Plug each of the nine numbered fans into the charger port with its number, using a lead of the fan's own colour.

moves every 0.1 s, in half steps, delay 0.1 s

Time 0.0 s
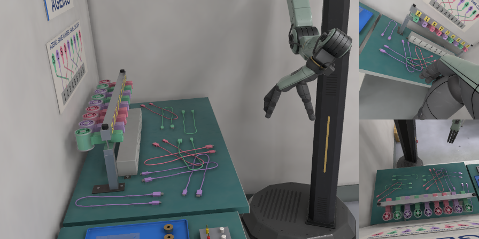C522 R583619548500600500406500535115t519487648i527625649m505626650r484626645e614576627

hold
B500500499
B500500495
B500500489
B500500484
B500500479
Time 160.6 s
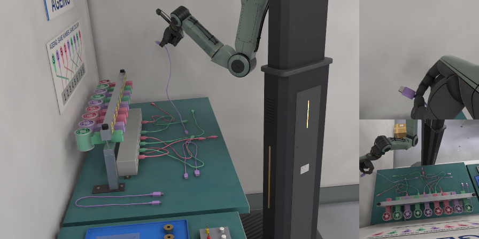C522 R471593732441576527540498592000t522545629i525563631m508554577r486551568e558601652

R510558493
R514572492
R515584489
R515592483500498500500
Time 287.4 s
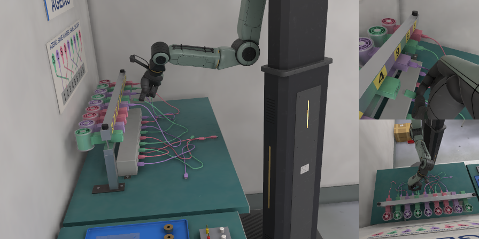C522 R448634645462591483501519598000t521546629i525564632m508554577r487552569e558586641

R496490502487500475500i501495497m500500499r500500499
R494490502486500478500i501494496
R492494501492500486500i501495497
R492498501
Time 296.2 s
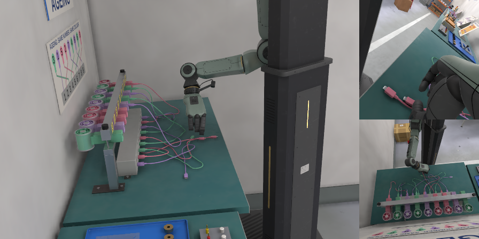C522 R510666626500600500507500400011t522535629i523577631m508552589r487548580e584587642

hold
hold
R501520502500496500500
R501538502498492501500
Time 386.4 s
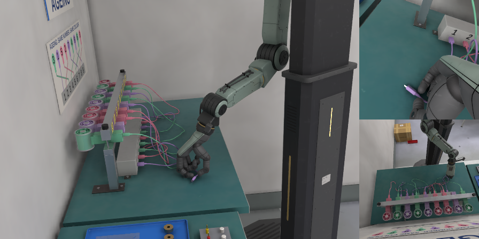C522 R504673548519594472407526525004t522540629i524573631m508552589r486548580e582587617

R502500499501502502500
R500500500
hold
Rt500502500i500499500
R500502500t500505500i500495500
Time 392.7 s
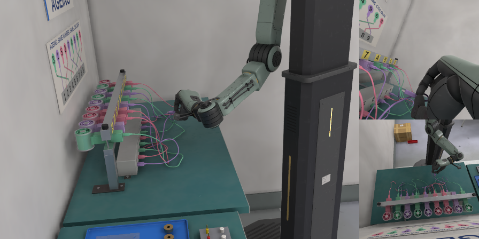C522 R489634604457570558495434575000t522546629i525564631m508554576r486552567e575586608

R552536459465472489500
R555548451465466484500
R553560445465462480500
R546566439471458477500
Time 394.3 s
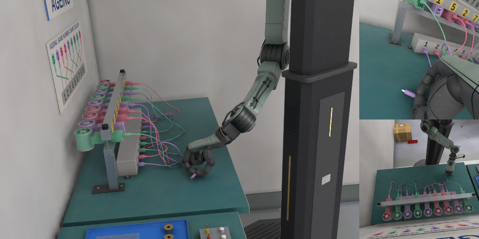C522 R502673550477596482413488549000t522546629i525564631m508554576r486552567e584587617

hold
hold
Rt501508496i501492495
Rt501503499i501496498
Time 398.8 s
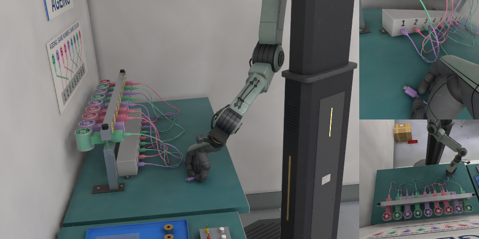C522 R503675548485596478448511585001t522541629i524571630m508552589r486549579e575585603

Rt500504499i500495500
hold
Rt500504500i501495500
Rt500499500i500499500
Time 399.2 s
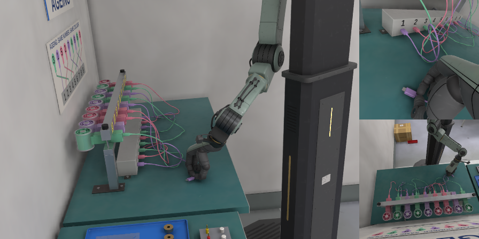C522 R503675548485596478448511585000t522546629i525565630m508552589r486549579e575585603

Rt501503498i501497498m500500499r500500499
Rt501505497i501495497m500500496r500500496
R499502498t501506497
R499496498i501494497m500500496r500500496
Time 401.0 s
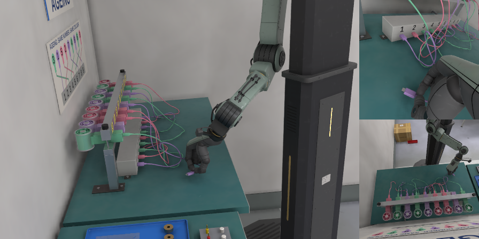C522 R503669549485596478448511585000t522547629i525565631m508553578r486550570e577586606

R528466551508512488500
R528454562506516489500t501505498i501495497r500501499
R524444572504522494500t501506497i501494497m500500499
R513436573504526498500i501494496r500501498
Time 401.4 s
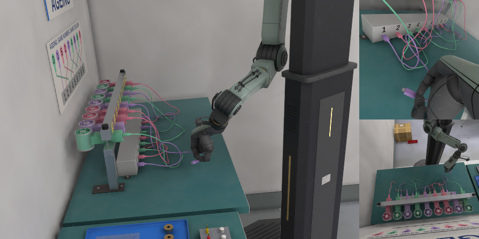C522 R509661559490598483457511589000t522547629i525565631m508553578r486551569e581587612

R498430568502528506500t501507496i502493496
R481424558502528510500t501508496i502492495m500501499
R464422548503526512500
R445426534505522513500
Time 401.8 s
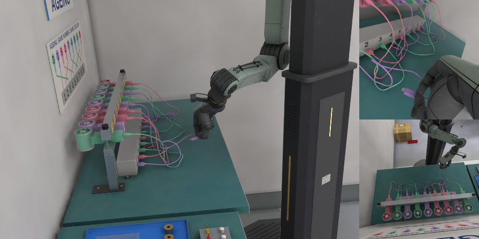C522 R509646574484598486475509596000t523547629i526565631m508554576r486552568e585587619

R430434519507518512500
R416452503508516514500
R407474491506514519500
R404496484506512524500
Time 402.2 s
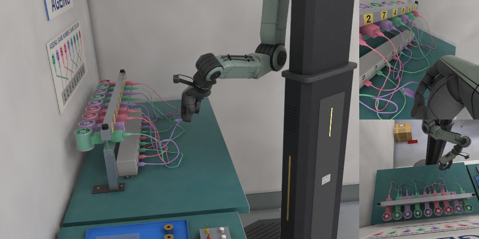C522 R494632579474596492488505599000t523547629i526565631m508554576r486552567e578587613

R404514478505510526500
R409524475503508527500
R417526478502506525500
R428522483502506521500
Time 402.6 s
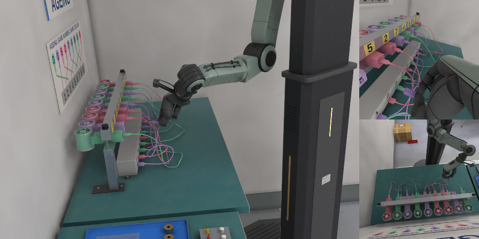C522 R472634575457590498496500600000t523547629i526565631m508554576r486552567e566583603

R437514485500504515500
R448504489
R460496497
R474494500
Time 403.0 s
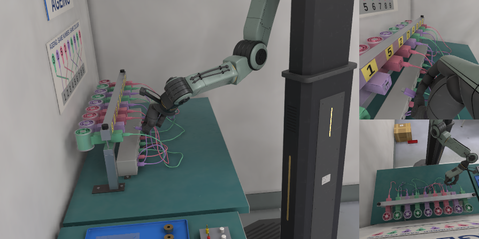C522 R458637572448585500499499600000t523547629i526565631m508554576r486552567e557579596

Rt501507496i501493496
Rt500504498i500495498
R500500500i500496498
Rm500499501r500500501
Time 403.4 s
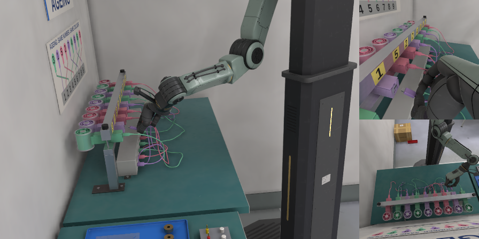C522 R455636572447585500499499600000t523547629i526565631m508554576r486552567e555578595

R498496501500498494500
R497490499500498480500
R496486500501500471500
R494486500502500469500m500500501
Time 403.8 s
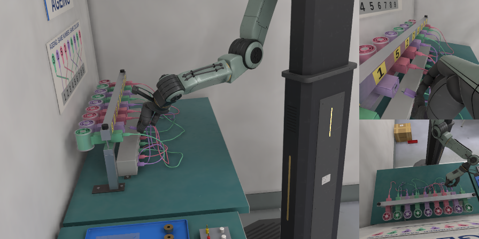C522 R455635572453588499498499600000t522547629i525565631m508553577r486552568e553577595

R493486499503500471500r500499501
R493484499503500471500
R493486499501500476500
R491494499t501504498
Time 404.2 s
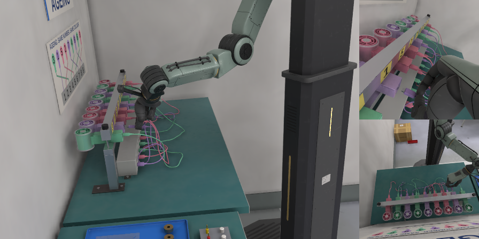C522 R454633572474597501498498600000t522547629i525565631m508553578r486551569e544572590

R492500501
R491500499
R491498499
R488498498
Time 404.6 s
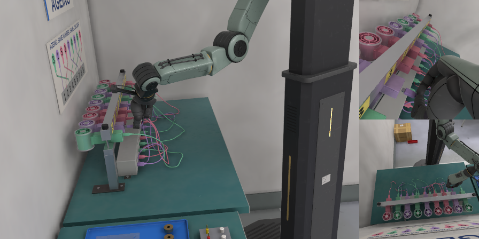C522 R452632571479598501498498600000t522547629i525565631m508553578r486551569e540569589

R486500497502500499500
R485498495506498500500t501505498i501495497m500500499r500501499
R482498494510498502500t501506497i501494496
R477500492514500503500i501493496
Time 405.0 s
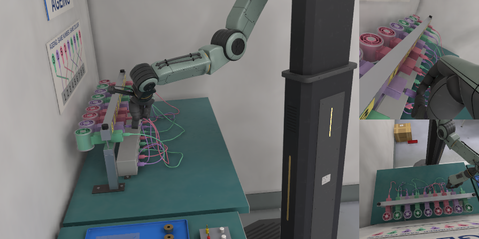C522 R451632572480598504497496600000t522547629i525565631m508553578r486551569e538567587

R476498490512500502500t502507497i502492496m500501499r500500499
R479498491509500501500t502507496i502491495
R488500497503498501500
R496500500492498501500
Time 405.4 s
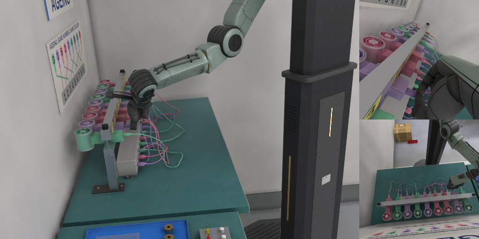C522 R450632571479597513498487599000t522548628i525566631m508554576r486552568e534563583

R499500503487498499500
R502500504488500498500
R503500501491500499500
R503500501
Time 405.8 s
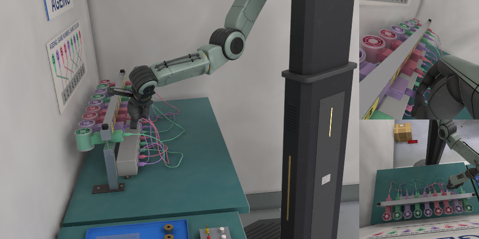C522 R450632571479598505497494600000t523547629i525565631m508554576r486551568e537566587

Rt500505497i501494497
hold
hold
Rt500504497i500496497m500499501r500500501
Rt499498499i499503498m500498505r500498505
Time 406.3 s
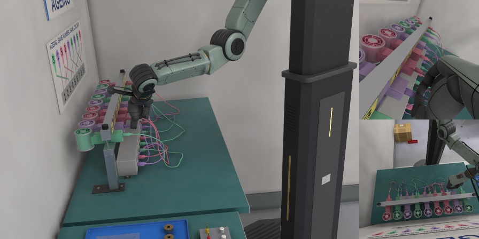C522 R450632571479598504497496600000t523547629i525565631m508554576r486551568e538567587

Rt499490501i498510499m500501508r500499506
Rt499488500i498513500m500499511r500497509
Rt500490501r500498508
R500500500r500499506
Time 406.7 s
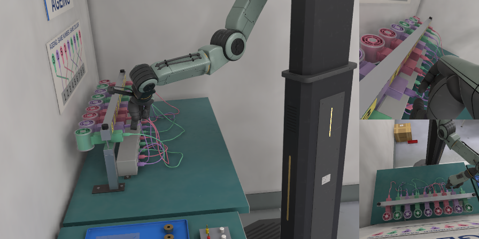C522 R451632571479598504497496600008t522537628i524575630m508553586r486549576e538567587

Rm500500502
hold
R503494501m500500501
R504486500
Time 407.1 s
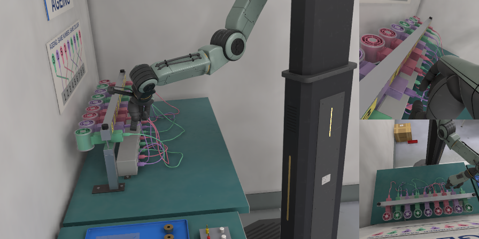C522 R451632571479598504497496600012t522535629i523578630m508552589r486549580e538567587

R512478502
R520468502
R536468502500494500500
R555474503500486500500
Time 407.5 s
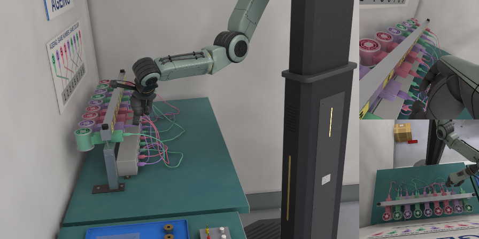C522 R454626571479598503497496600012t522534629i523578630m508552589r486549580e540569589

R572482506502480499500
R582488509502476499500
R584496508500474500500
R574498506500478500500
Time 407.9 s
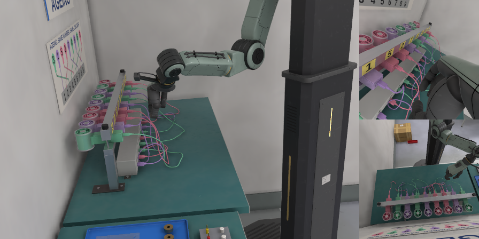C522 R470622573479598500481496598012t522534629i523578630m508552589r486549580e555579596

R559500506502482499500
R545500505502486499500
R531500502500492500500
R513500501
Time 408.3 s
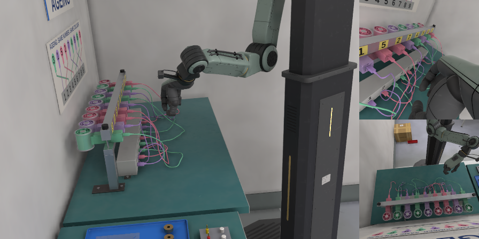C522 R482622574478598498468495595012t522534629i523578630m508552589r486549580e569584605

hold
hold
R500500500
hold
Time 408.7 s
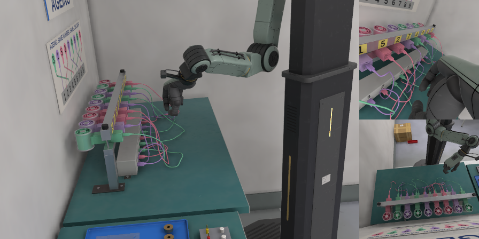C522 R483622574478598497468495595012t522534629i523578630m508552589r486549580e570585606

hold
hold
hold
hold
hold
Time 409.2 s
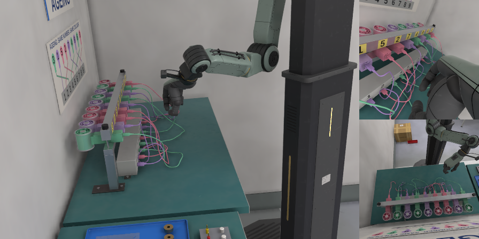C522 R483622574479598497468495595012t522534629i523578630m508552589r486549580e570585606

hold
hold
hold
hold
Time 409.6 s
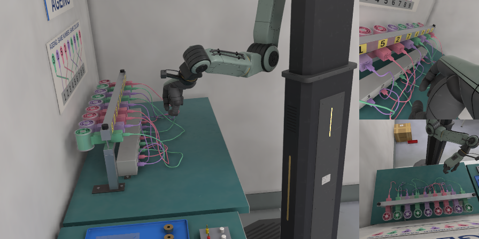C522 R483622574479598497468495595012t522534629i523578630m508552589r486549580e570585606

hold
hold
hold
hold
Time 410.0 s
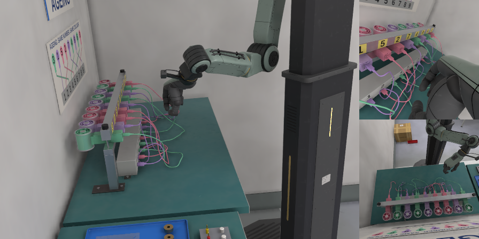C522 R483622574479598497468495595012t522534629i523578630m508552589r486549580e570585606

done
